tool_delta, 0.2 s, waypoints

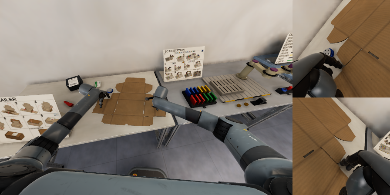R 83 638 477, 7 99 -14, -5 14 99, 96, tips 17 -13 122, 29 106 123, 6 107 125, -18 107 121. L -349 640 501, -8 99 -13, -16 -14 -98, 71, tips 17 13 122, 29 -105 124, 6 -44 75, -13 -40 67. Base. Head 4 50. Camera 666, 0 76 65, 100 0 0

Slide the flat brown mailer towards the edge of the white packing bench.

R500500504500500500500t500500500i500500500m500500500r500500500 L500499504500500500501t500500500i500500500m500500500r500500500 B500500500
